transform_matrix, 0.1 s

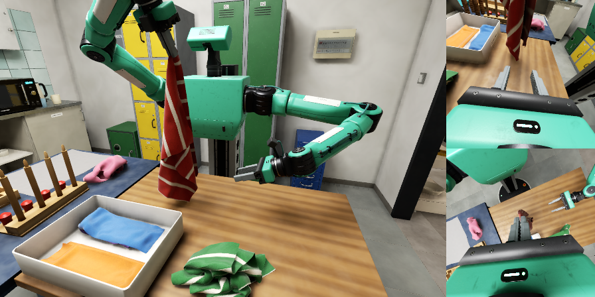R 465 7 545, -48 12 -87, 25 97 0, 3. L 447 217 156, -2 -93 -36, -100 3 -1, 46. Base. Camera 1081 338 516, -89 -25 -38, -27 96 0
right matrix: -0.841 0.245 -0.482 0.465 0.211 0.970 0.124 0.007 0.498 0.003 -0.867 0.545; gripper: 0.003
left matrix: -0.021 -1.000 -0.023 0.447 -0.363 0.029 -0.931 0.217 0.931 -0.011 -0.364 0.156; gripper: 0.046
base: 0.000 0.000 0.000

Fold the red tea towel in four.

right matrix: -0.867 0.144 -0.478 0.465 0.125 0.990 0.071 0.007 0.483 0.002 -0.875 0.534; gripper: 0.005
left matrix: -0.033 -0.998 -0.057 0.448 -0.372 0.065 -0.926 0.207 0.927 -0.009 -0.374 0.154
